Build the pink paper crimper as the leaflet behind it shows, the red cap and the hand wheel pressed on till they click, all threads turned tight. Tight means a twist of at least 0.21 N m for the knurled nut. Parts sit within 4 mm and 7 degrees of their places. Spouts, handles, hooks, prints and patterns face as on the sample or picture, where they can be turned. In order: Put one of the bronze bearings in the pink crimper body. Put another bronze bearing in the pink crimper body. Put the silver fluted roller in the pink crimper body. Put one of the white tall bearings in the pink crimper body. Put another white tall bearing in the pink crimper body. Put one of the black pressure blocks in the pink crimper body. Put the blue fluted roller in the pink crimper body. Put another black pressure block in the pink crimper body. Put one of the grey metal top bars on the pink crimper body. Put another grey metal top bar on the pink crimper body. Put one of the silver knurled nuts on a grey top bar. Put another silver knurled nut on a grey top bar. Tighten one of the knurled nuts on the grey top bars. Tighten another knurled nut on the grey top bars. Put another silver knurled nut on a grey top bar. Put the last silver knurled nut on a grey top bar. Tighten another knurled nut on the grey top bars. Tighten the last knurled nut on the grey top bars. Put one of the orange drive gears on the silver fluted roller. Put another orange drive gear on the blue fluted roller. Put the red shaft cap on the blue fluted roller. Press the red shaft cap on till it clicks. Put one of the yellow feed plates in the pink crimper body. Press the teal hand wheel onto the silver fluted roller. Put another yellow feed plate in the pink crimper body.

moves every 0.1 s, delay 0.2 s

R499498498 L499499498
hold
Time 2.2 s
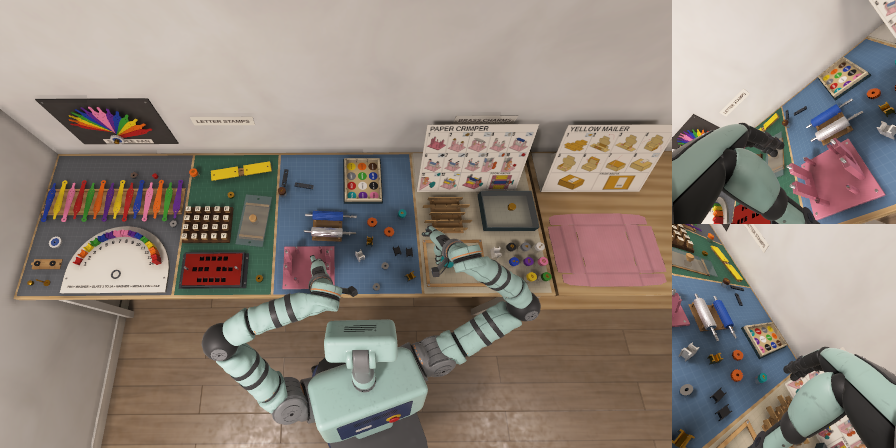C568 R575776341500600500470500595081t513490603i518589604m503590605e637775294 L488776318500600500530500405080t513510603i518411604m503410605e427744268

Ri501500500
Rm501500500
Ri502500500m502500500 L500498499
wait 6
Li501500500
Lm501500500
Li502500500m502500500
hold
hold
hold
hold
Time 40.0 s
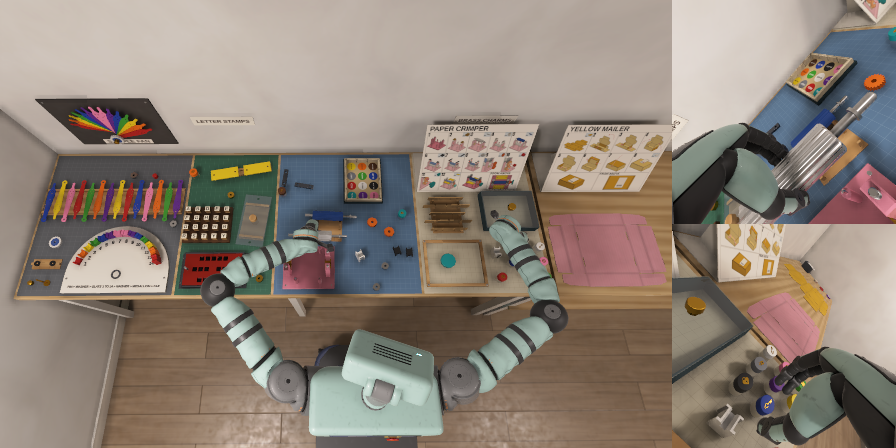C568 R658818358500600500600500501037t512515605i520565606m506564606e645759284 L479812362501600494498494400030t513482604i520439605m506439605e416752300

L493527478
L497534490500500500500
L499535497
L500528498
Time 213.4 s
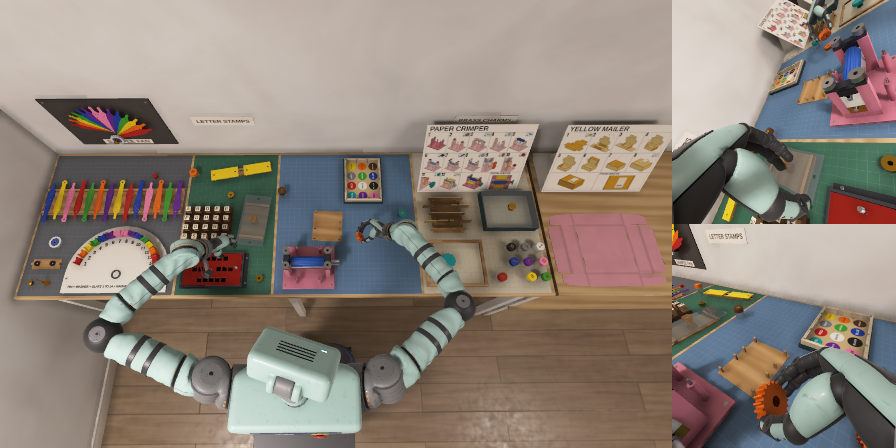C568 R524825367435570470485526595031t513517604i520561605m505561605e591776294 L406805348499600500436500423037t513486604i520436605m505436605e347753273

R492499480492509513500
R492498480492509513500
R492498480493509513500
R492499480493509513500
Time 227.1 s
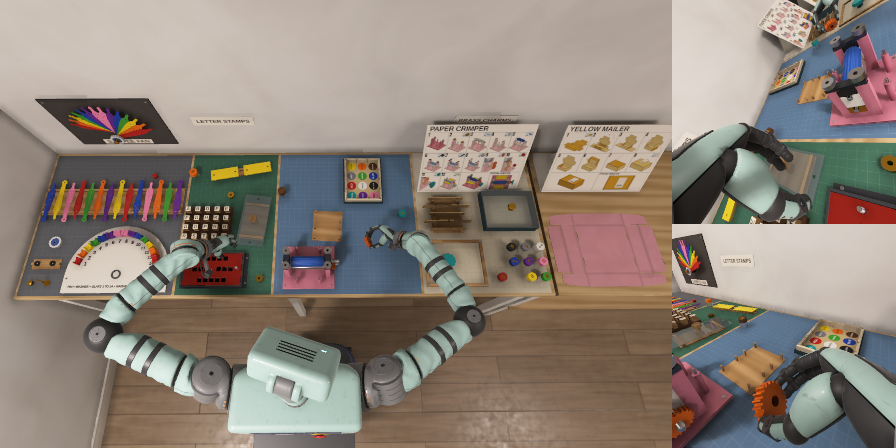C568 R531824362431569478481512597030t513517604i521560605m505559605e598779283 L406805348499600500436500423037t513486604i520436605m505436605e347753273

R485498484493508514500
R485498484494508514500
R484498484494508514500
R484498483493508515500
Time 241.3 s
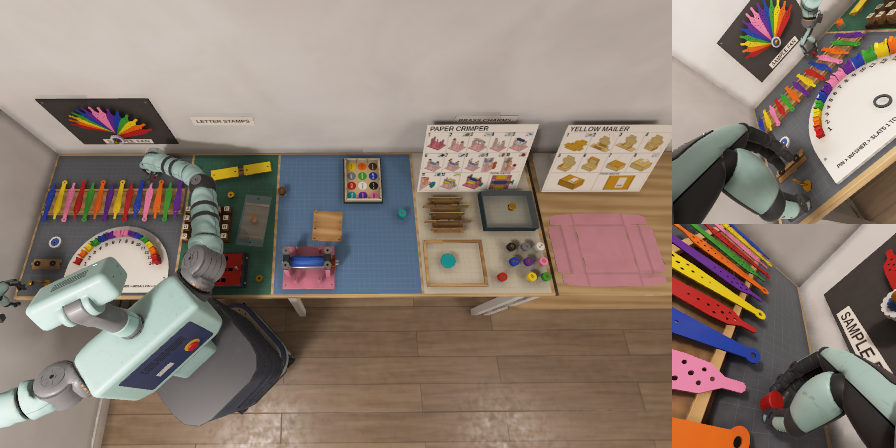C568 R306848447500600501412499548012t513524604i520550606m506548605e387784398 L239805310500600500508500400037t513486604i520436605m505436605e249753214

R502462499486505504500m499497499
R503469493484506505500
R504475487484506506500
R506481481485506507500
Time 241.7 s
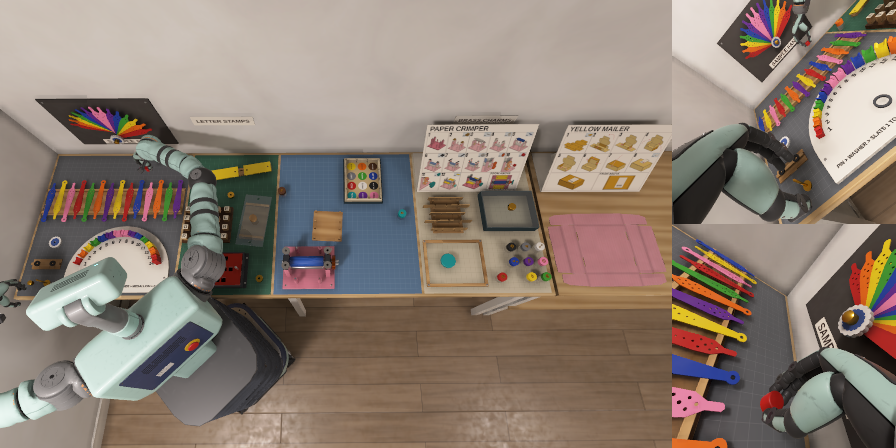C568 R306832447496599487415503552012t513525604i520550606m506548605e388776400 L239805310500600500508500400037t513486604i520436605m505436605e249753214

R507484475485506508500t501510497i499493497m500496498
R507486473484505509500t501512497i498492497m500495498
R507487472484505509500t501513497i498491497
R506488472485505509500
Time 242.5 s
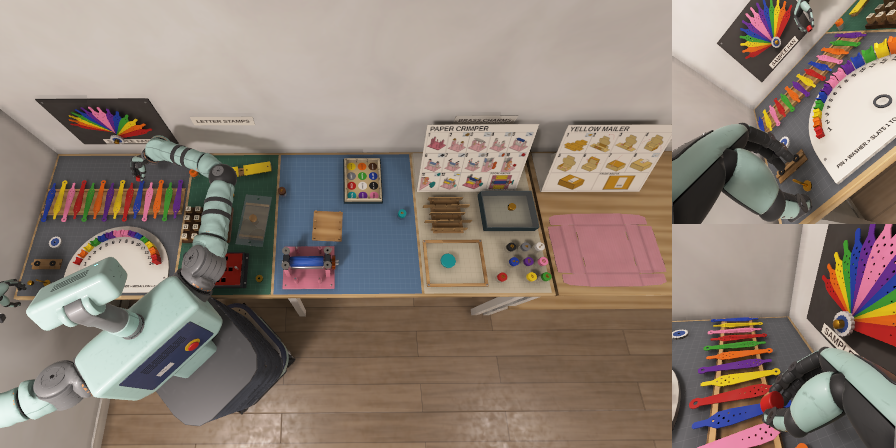C568 R310818426468579448423510563011t512525604i520550605m505548605e408773401 L239805310500600500508500400037t513486604i520436605m505436605e249753214

R507488471485505509500
R506488471484505508500
R506488471484505508500
R506489472485505509500
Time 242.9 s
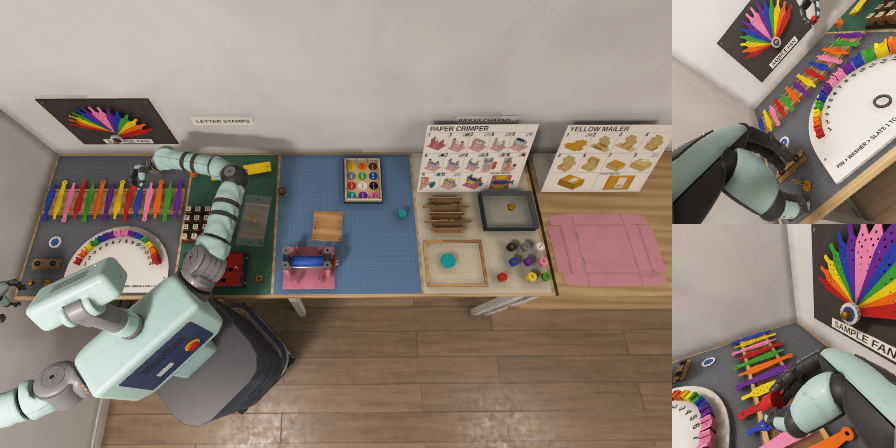C568 R312812413453560435427515567011t512525604i520550605m505548605e418772399 L239805310500600500508500400037t513486604i520436605m505436605e249753214

R506488471485505509500
R506488471485505509500
R506488471485505509500e517516493
R506488470485505509500e515519493
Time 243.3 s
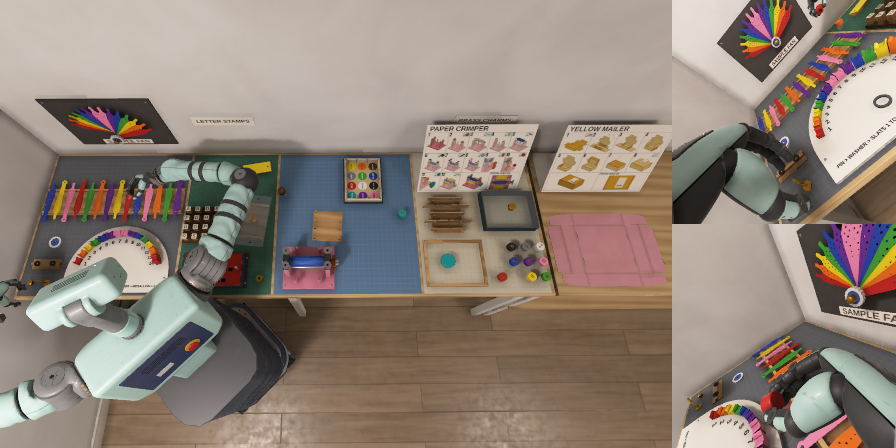C568 R314806400441537428430522569011t512525604i520550605m505548605e426773397 L239805310500600500508500400037t513486604i520436605m505436605e249753214

R506489471485505509500t502511497m500496498e513517493
R504490476488504507500t503513497m500495498e510516494
R503492482491503505500t502511497i499492497m500496498e506511496
R502495490495502503500t502509498i499493498m500497499
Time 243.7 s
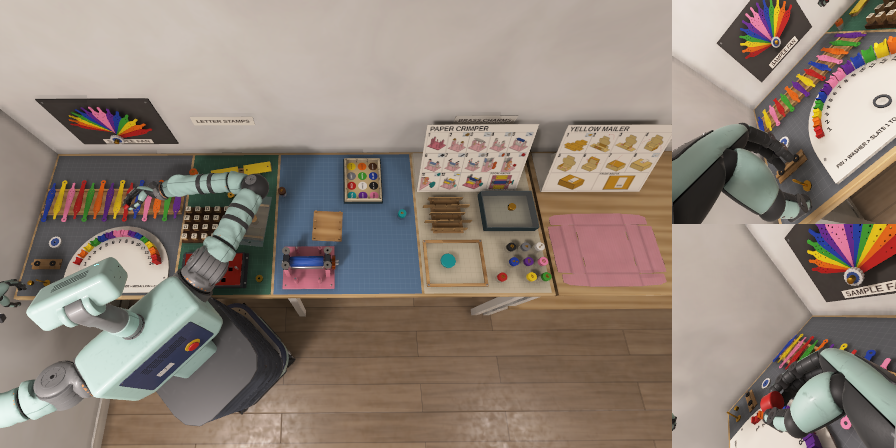C568 R316801387431512428433528569011t512525604i520550605m505548605e434778394 L239805310500600499508500400037t513486604i520436605m505436605e249753214

hold
hold
hold
R501499499
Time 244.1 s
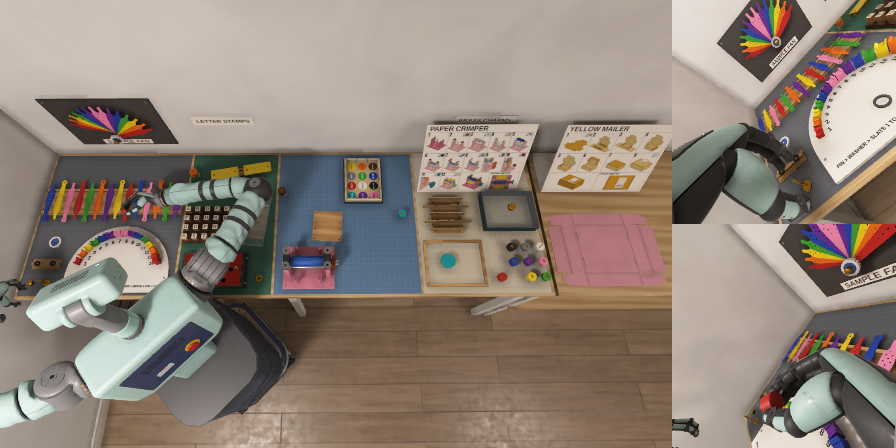C568 R316799383428503430434531569012t513524605i521550606m506548605e436780392 L239805310500600500508500400037t513486604i520436605m505436605e249753214

hold
R500500499
hold
hold
hold
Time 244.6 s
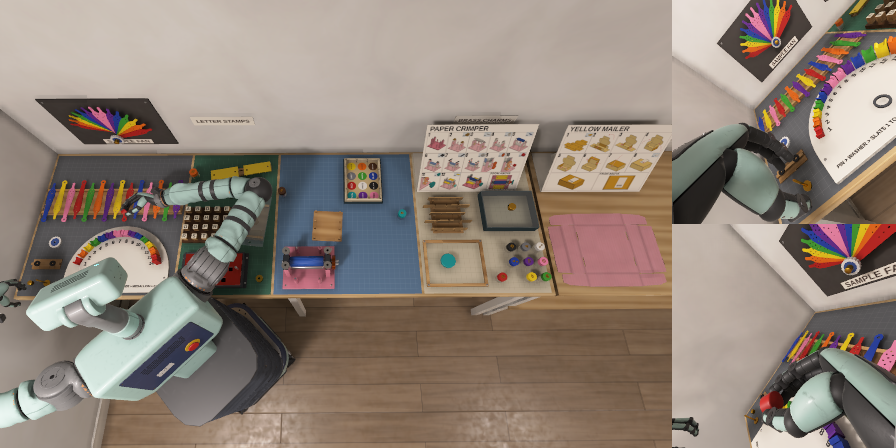C568 R316799382429503430434530569012t513524605i521549606m506548605e435781392 L239805310499600500508500400037t513486604i520436605m505436605e249753214

B497499497
B489494488
B477488475
R507497499500500501500 B465482462
B456478452
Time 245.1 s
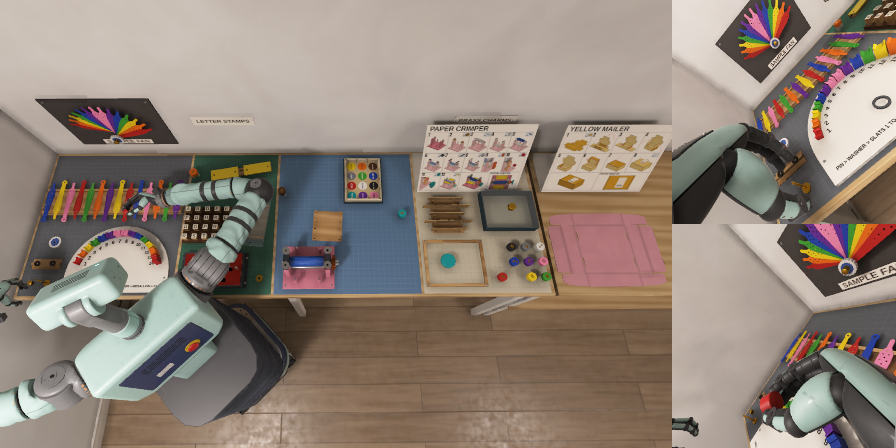C568 R318800383428503431435531570012t513524605i521549606m506548605e440781391 L241806311500600499507499400037t513486604i520436605m505436605e251753215

R507497498 B450475446
B447473443
B447474443
B450476446
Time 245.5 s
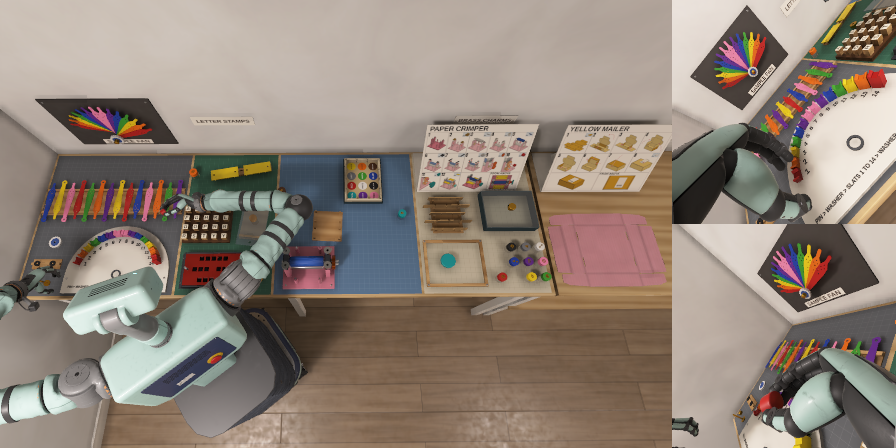C568 R356799382419502442445530578012t513524605i521549606m506548605e476781373 L269805322499600500493500400037t513486604i520436605m505436605e264753225

B457478453
B466482462
B477488474
Ri498493497m499498499 B489494487
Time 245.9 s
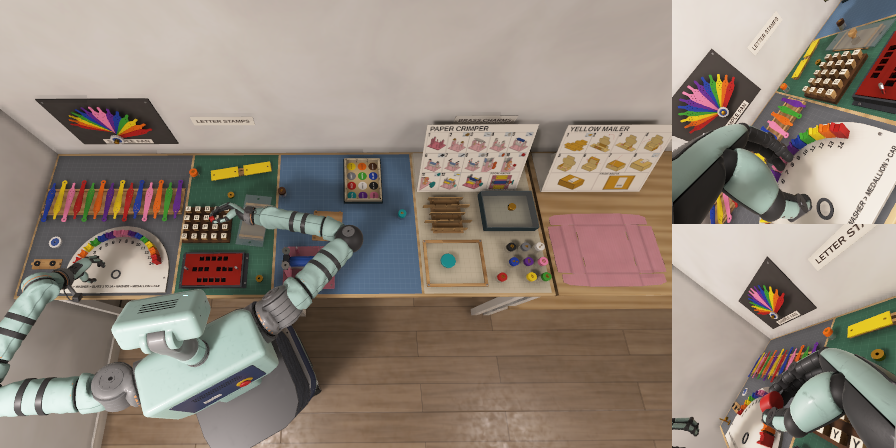C568 R398799374410502456459530586012t513524605i521549606m506548605e513781346 L302805329499600500477500403037t513486604i520436605m505436605e281753236

B495495492
B492488486
B484477473
B476468460
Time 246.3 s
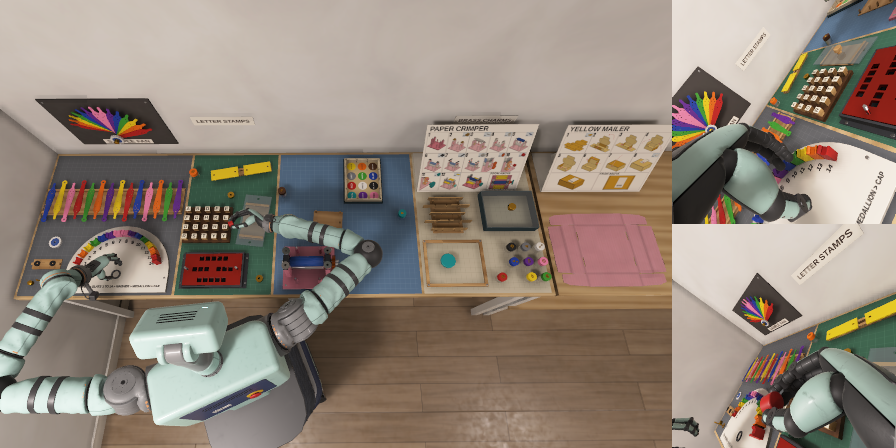C568 R411799371408503461464530588012t512524605i520549605m505548605e525781337 L313805331499600500471500404037t513486604i520436605m505436605e287754239

B470460450
B466454443
B464452440
B464453441
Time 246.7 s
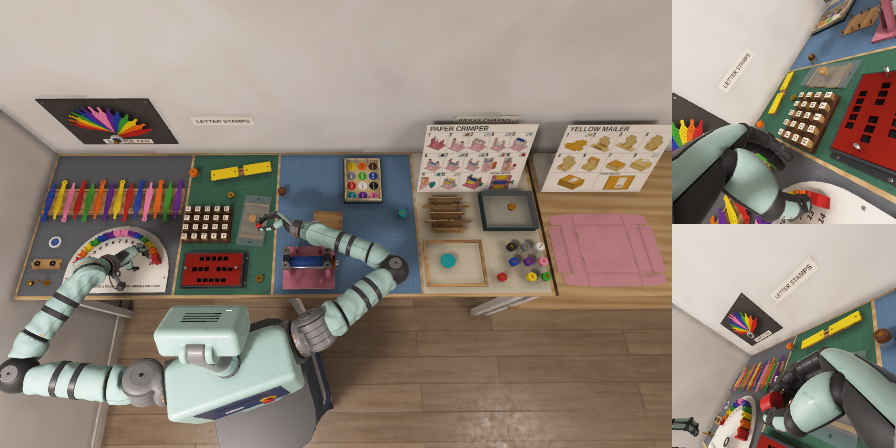C568 R441799368404503472474531592012t513524605i520550605m505548605e552781319 L339805340499600500460500408037t513486604i520436605m505436605e303753251

B467456444
B471460450
B476468460
B483477471
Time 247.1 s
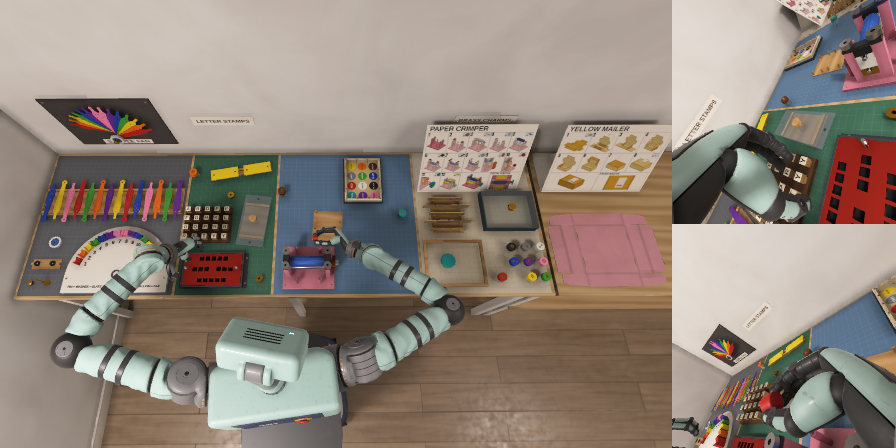C568 R489799355401502490491530595012t512524605i520550605m505548605e588781288 L384805346499600500444499417037t513486604i520436605m505436605e331753265

B491488484
hold
hold
hold
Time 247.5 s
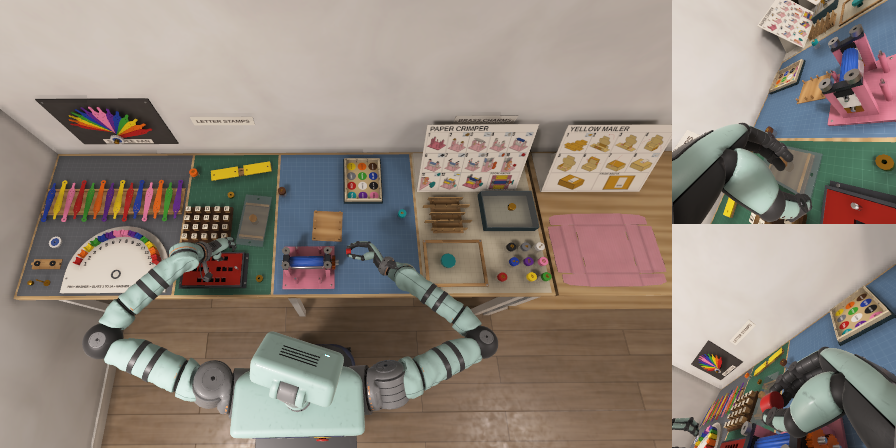C568 R513799345400502499500530595012t512524605i520550605m505548605e604781270 L407805345499600500437499422037t513486604i520436605m505436605e346753271

hold
hold
hold
hold
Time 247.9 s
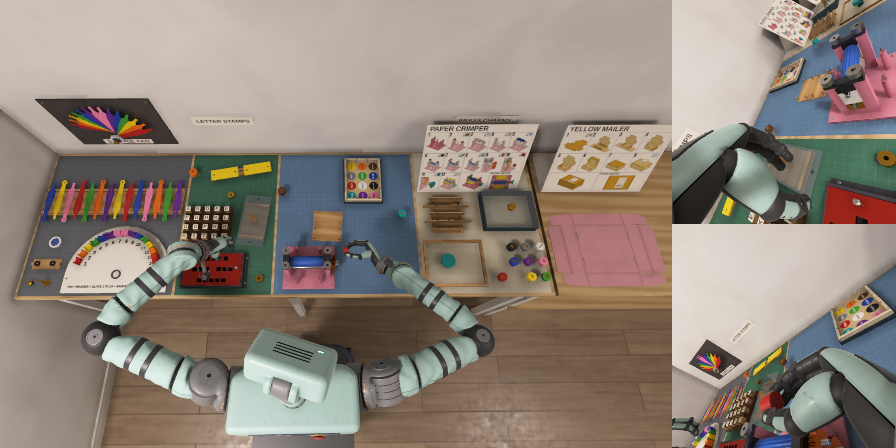C568 R510799346400503499500531595012t513524605i520550605m505548605e603781270 L404806347500600500437500423037t513486604i520436605m505436605e346753271

Rt501509498m500499500
hold
hold
R501505498
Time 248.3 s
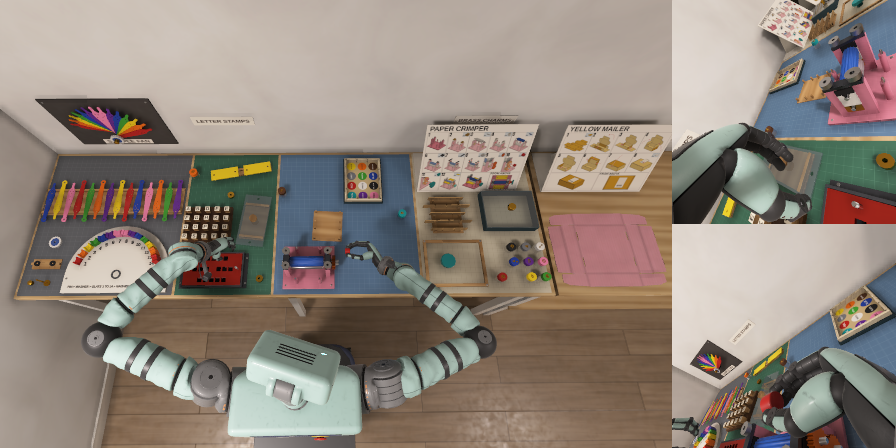C568 R511799345400502499500530595012t512524605i520550605m505548605e604781270 L405805346499600500437500423037t513486604i520436605m505436605e346753271

R502513499
R502524500500501500500
R502534500
R502541500
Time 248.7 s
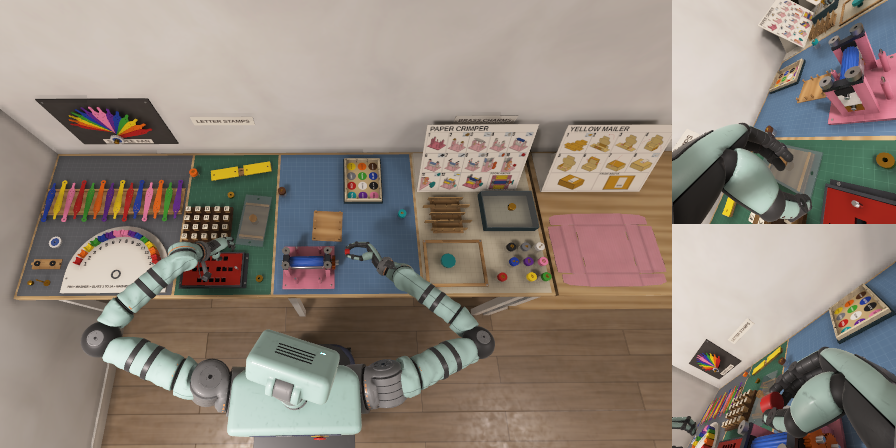C568 R511802345400503499500530595012t512524605i520549605m505548606e603784269 L405805346499600500437500423037t513486604i520436605m505436605e346753271

R502544500500501500500
R500540500
R496534499t502511497m500497499
R493523499t502512496i499492497
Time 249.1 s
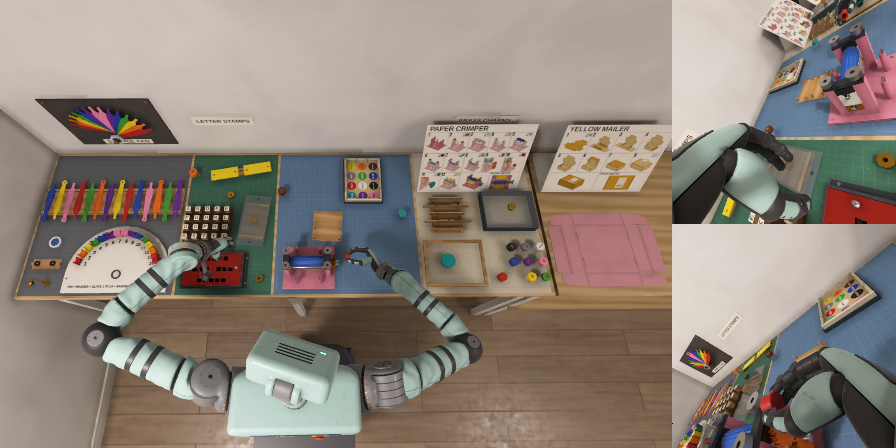C568 R512820346400502500501531595012t512524605i520549605m505548606e599802265 L405805346499600500437500422037t513486604i520436605m505436605e346753271

R491513499t502513496i499491497m500496498
R494505499t501511497i499492497m500497499
Rt501508498i498493498m500498499
hold
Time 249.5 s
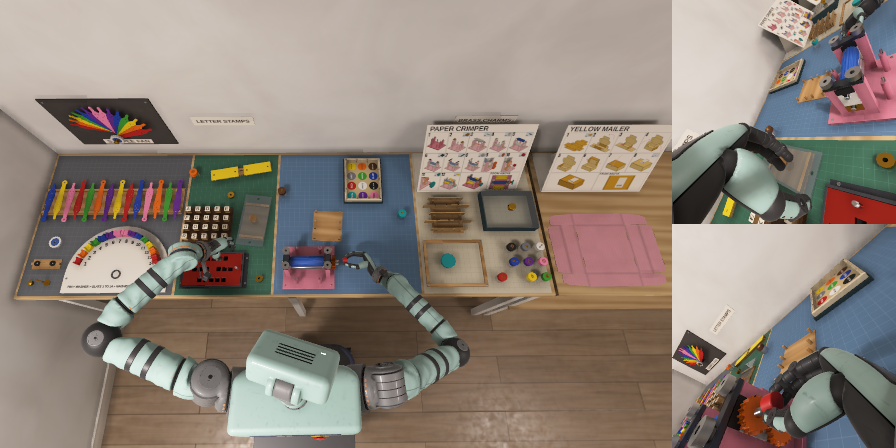C568 R510831346400502501501531595011t512525604i520550605m505548606e594812264 L405805346499600500437500422037t513486604i520436605m505436605e346753271

Rt502508498
hold
hold
hold
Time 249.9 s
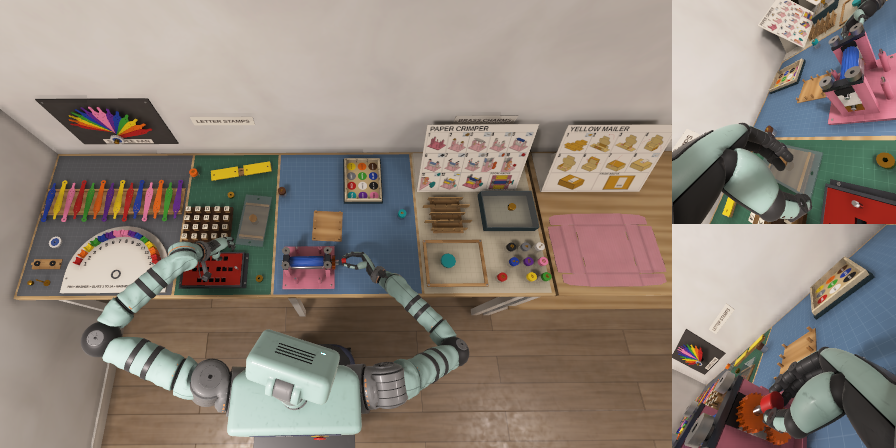C568 R509832346400503501501531595012t512524604i520550606m505548606e594812264 L405805346499600500437500423037t513486604i520436605m505436605e346753271

R501498500
hold
R500498499
hold
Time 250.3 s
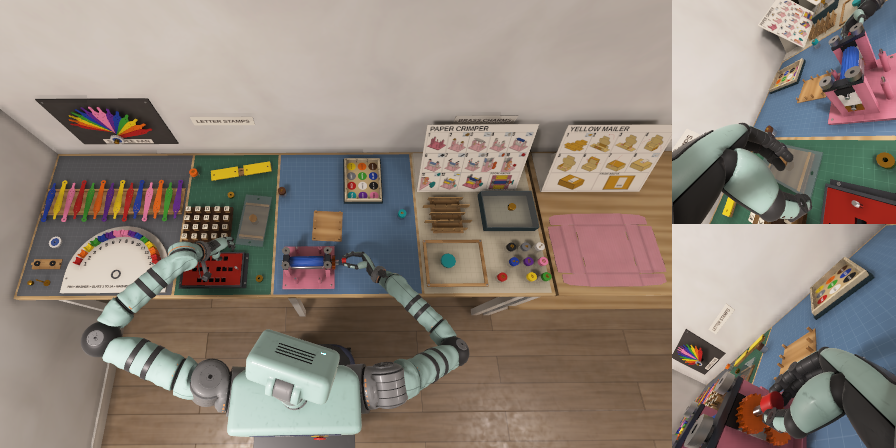C568 R509832346400503501501531595012t512524604i520550606m505548605e594812264 L405805346499600500437500422037t513486604i520436605m505436605e346753271

hold
R499499498
R498500498500500502500
R497500498
R495500498
R494499498
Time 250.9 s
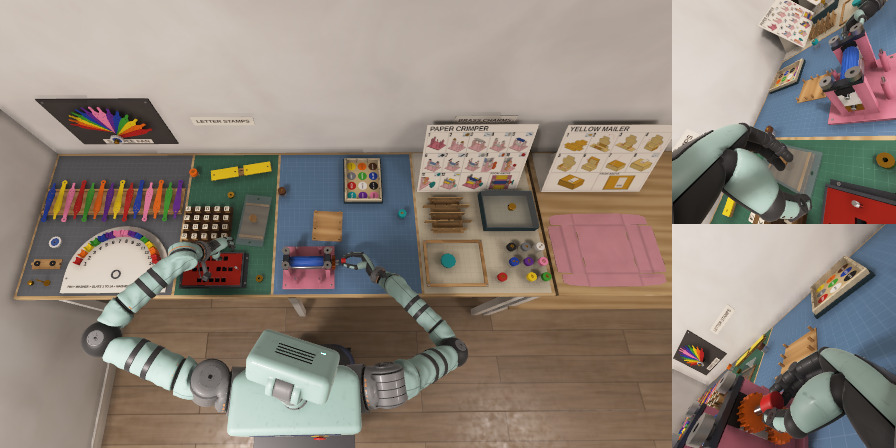C568 R508832346400501501501531595012t512524604i520550606m505548605e593813264 L405805346499600500437500423037t513486604i520436605m505436605e346753271

R495499499
R495498499
R495498499
R495498499
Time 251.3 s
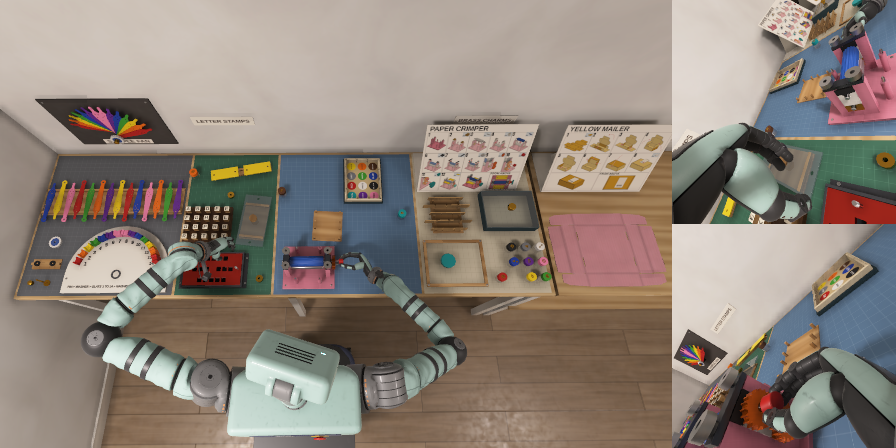C568 R506833346400501501501531595012t512524604i520550606m505548605e593814265 L405805346499600500437500422037t513486604i520436605m505436605e346753271

R495499499
R496499499
hold
hold
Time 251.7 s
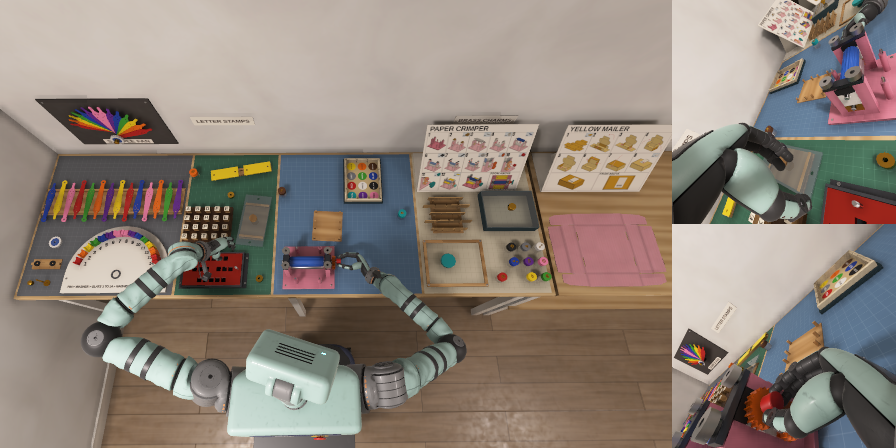C568 R504833346400501501501531595012t512524604i520550606m505548605e592813266 L405805346499600500437500423037t513486604i520436605m505436605e346753271

hold
Rt501504499i499496499m500499500
Rt499500500i500499500m500499500
R501498499t500499500i500501500m500501500
Rt500499500i500502500m500502500
Rt500498500i500502500m500503500
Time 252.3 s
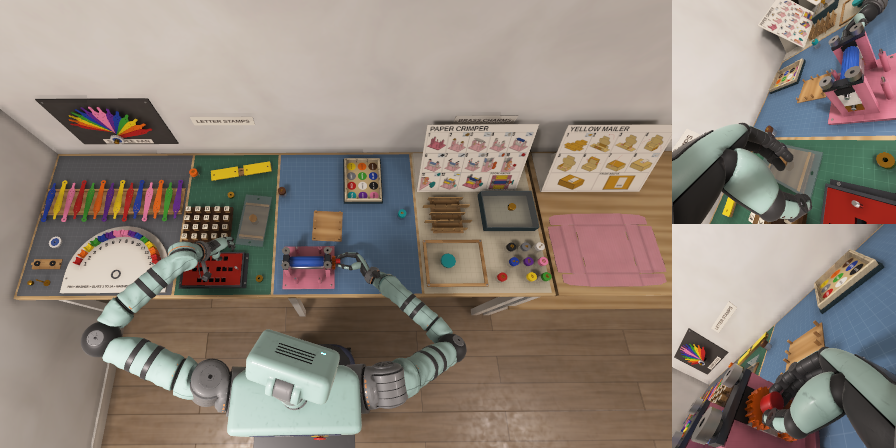C568 R503832346400501501501531595013t512523604i520550606m505548606e592813267 L405805346499600500437500422037t513486604i520436605m505436605e346753271

Rt500497500i500503500m500503500
Rt501494500i500508500m500509500
Rt501497500
Rt501500500
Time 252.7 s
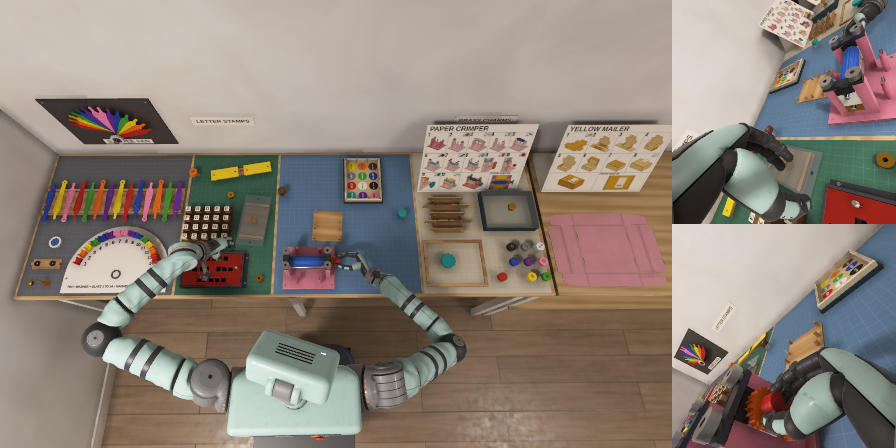C568 R504832346400501501501531595018t511521605i520553606m505551606e592813267 L405805346499600500437500423037t513486604i520436605m505436605e346753271

hold
hold
hold
hold
hold
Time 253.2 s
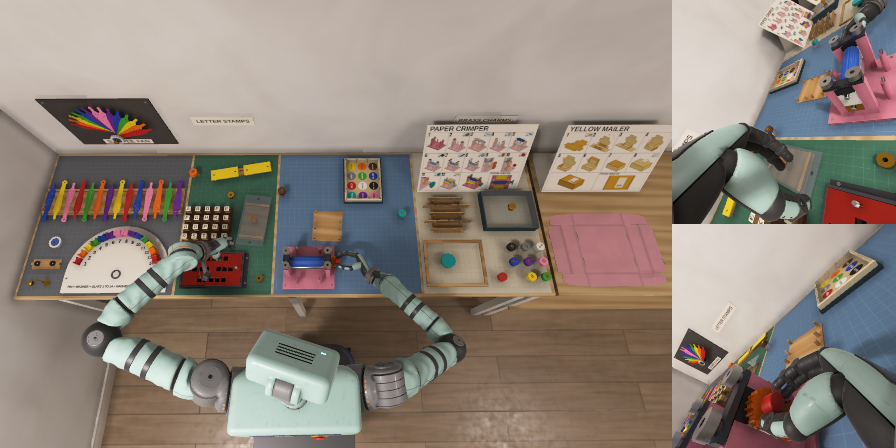C568 R504832346400501501501531595027t512519605i520560606m505559606e592813267 L405805346499600500437500423037t513486604i520436605m505436605e346753271

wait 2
R504499499
R509499499
R511499501
R509500504
R505501507
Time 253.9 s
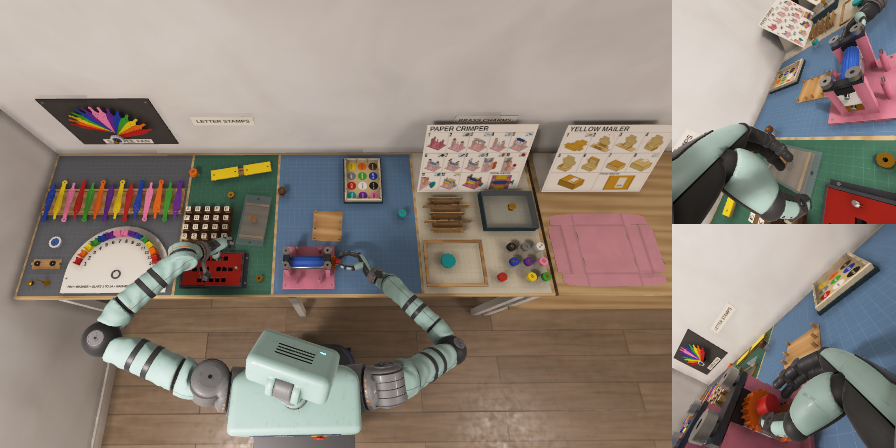C568 R506833346400501501501531595027t512519605i520560606m505559606e593813265 L405805346499600500437500423037t513486604i520436605m505436605e346753271

R501502510
R498501509
R497500504
R497499500500500500500
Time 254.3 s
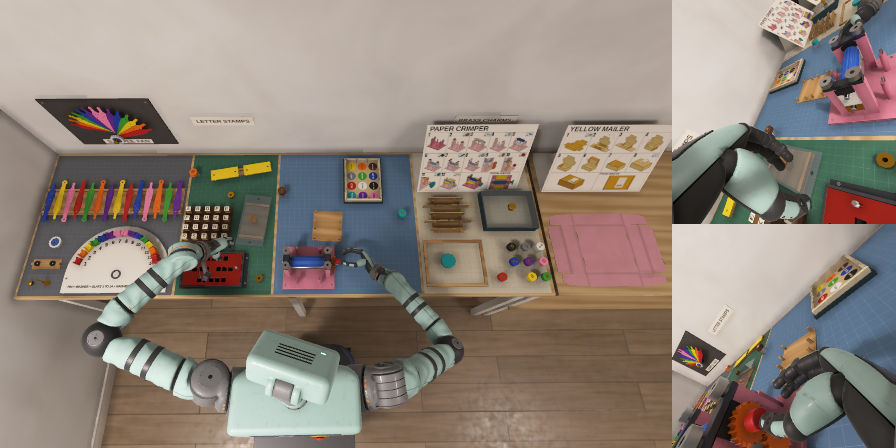C568 R508834350400501500501531595027t512519605i520560606m505559606e591815265 L405805346499600500437500422037t513486604i520436605m505436605e346753271

R495498498
R493498498
R491499499
R488499499t500499500
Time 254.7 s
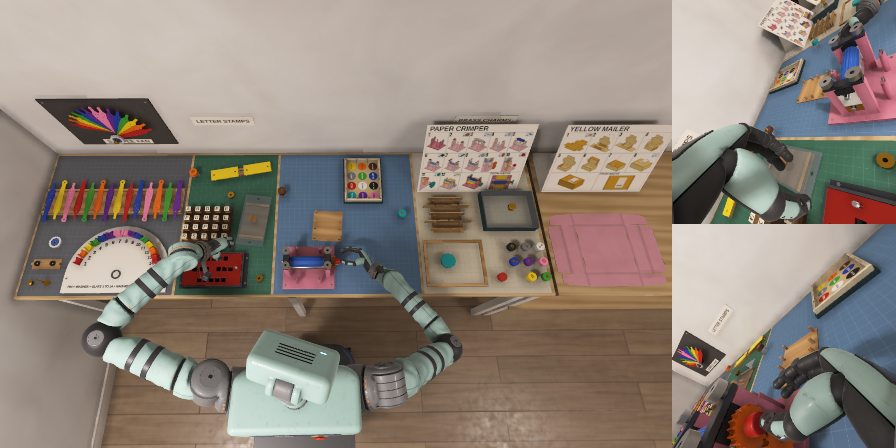C568 R507834350400500500501531595027t513520604i520560606m505559606e590816267 L405805346499600500437500423037t513486604i520436605m505436605e346753271

R486498498
R485498498
hold
Rt499498501
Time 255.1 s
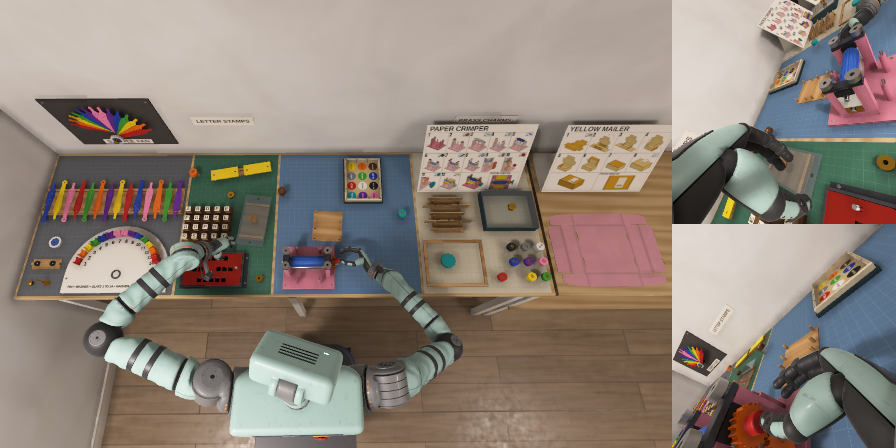C568 R506834350400500500500531595026t513520603i520560606m505559606e590816268 L406805346499600500437499423037t513486604i520436605m505436605e346753271

Rt499498502
hold
Rt499497502
hold
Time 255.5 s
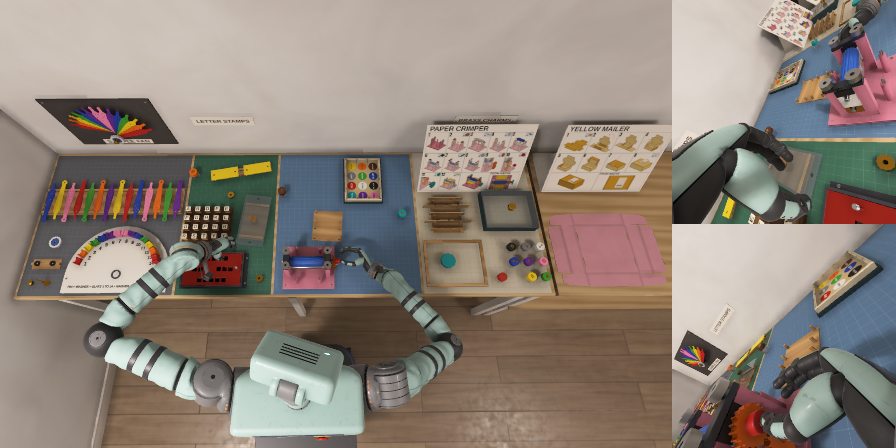C568 R506834350400500500499531595026t513520604i520560606m505559606e590816268 L406805346499600500437499423037t513486604i520436605m505436605e346753270

hold
R489498498e501495506
R494498498t499497502e502495503
R499499499
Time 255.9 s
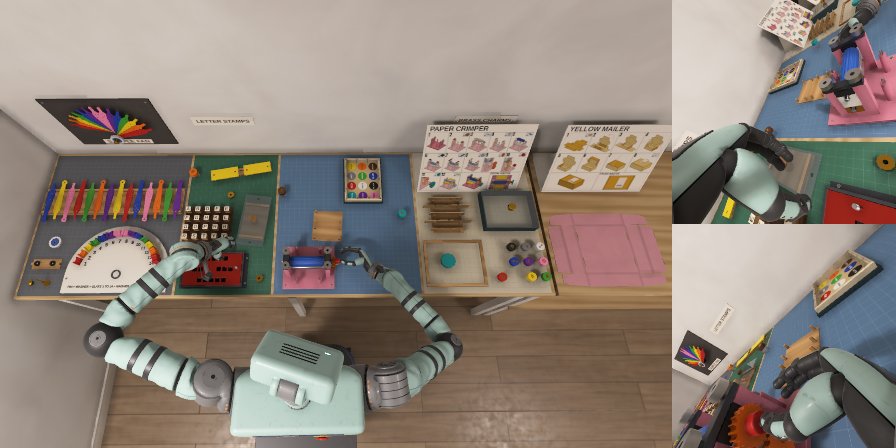C568 R506834350400500499499531595027t513520604i520560606m505559606e589816268 L406805346499600500437499423037t513486604i520436605m505436605e346753270

R503499497500501499500t500497501
R504497493t500497500
R503495490t500498500
R500496489t500501499
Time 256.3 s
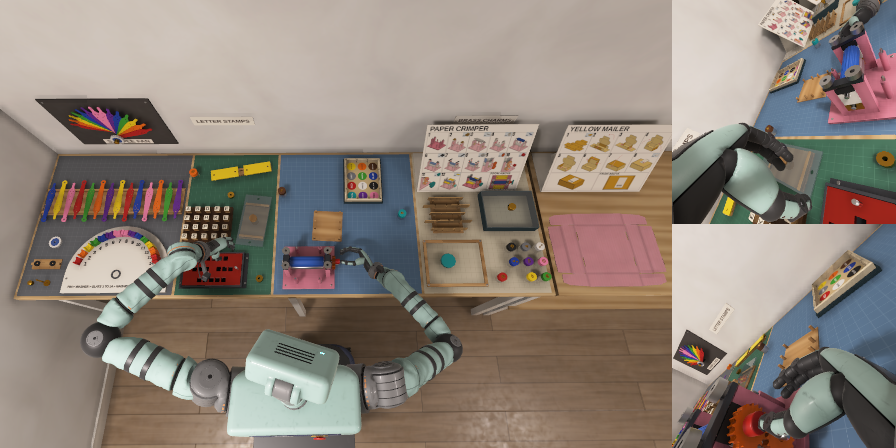C568 R507834350400500499500531595029t512518606i520560606m505559606e590815267 L404806346499600500437500422037t513486604i520436605m505436605e346753270

R496496490t500502499
R490497494
R487498498
R491498499
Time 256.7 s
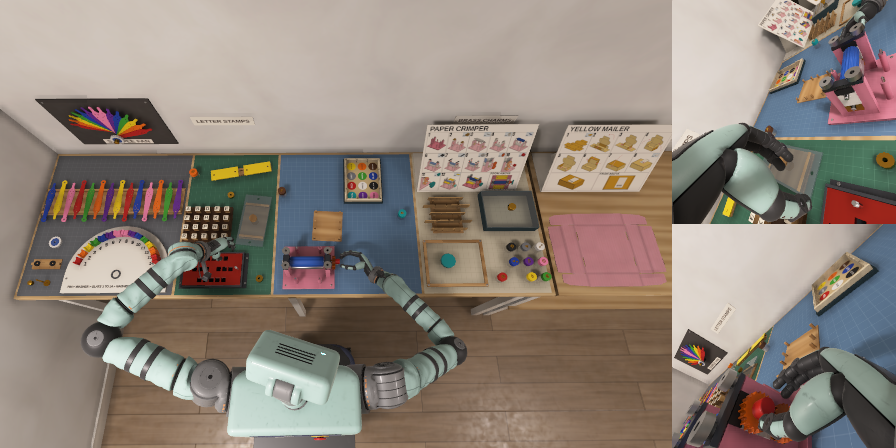C568 R506832346400501500500531595028t513519605i520560606m505559606e593813265 L405805346499600500437500423037t513486604i520436605m505436605e346753271

hold
hold
Rt500504500i500495500m500496500
Rt500505500i500493500m500494500
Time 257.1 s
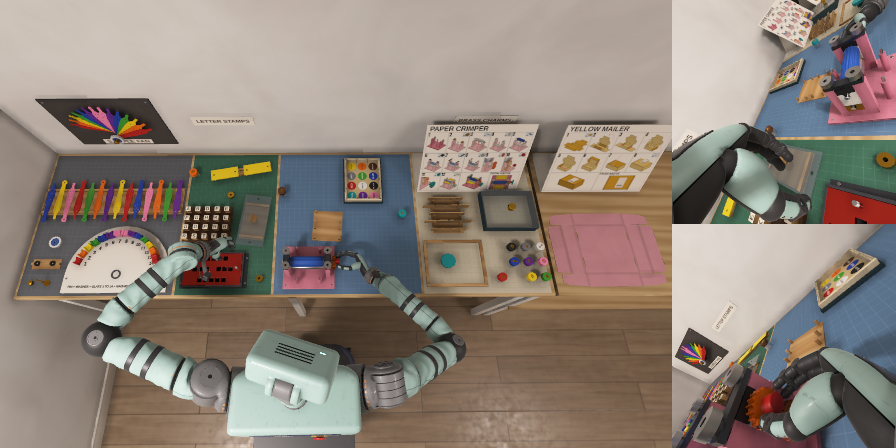C568 R503832346400501500500531595028t513519605i520560606m505559606e592813267 L405805346499600500437500423037t513486604i520436605m505436605e346753271

Rt500505500i500493500m500494500
Rt500505500i500493499m500494499
Rt500499500i500493500m500494500
Ri500498500m500494500
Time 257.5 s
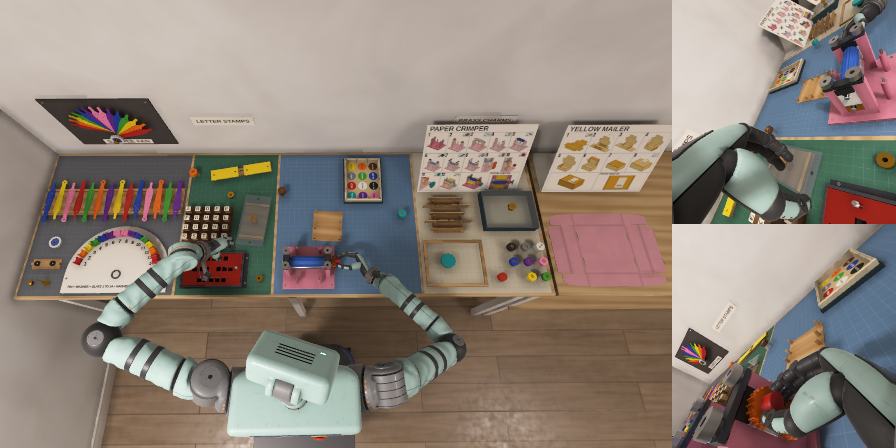C568 R503832346400501500500531595018t513523605i520554606m505554606e592813267 L405805346499600500437500423037t513486604i520436605m505436605e346753271

Rm500495500
Rt500503499i500497499m500499499
Rt501510498i499493498m500497498
Rt501514496i498491497m500495497
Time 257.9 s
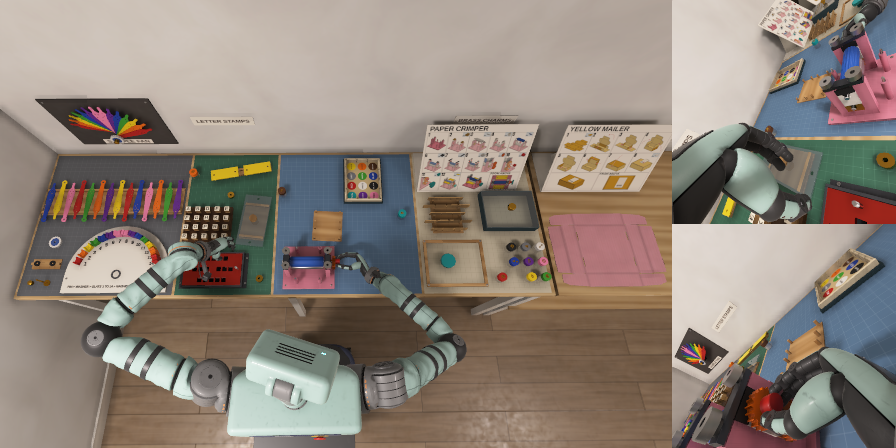C568 R503833346400501500500531595015t512521605i520550606m505548606e592813267 L405805346499600500437500423037t513486604i520436605m505436605e346753271

hold
Rt502513497
hold
R503498499m500494497
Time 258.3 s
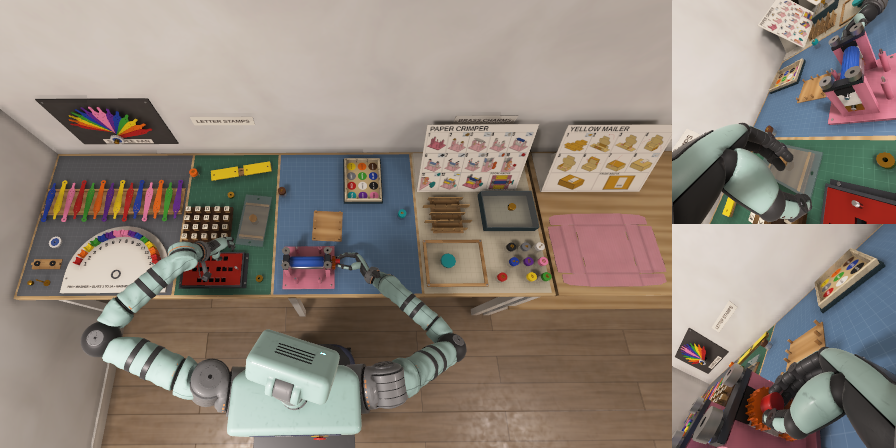C568 R503832346400501500500531595012t512524604i520549606m505548605e592813267 L405805346499600500437500423037t513486604i520436605m505436605e346753271

R505498499t502513496i499491497
R505498499t502514496
R505499499
Rt502516495m499493497
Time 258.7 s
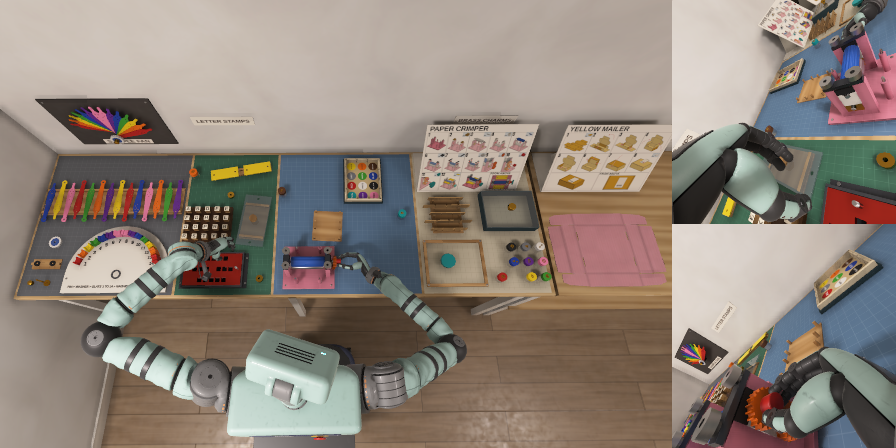C568 R504832346400501500500531595012t512524605i520549606m506547605e593813266 L405805346499600500437500423037t513486604i520436605m505436605e346753271

Rt502517494i497490496
hold
Rt502517495m499493496
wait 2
R500499499 L493499498500497500500t500503500i500496500m500496500
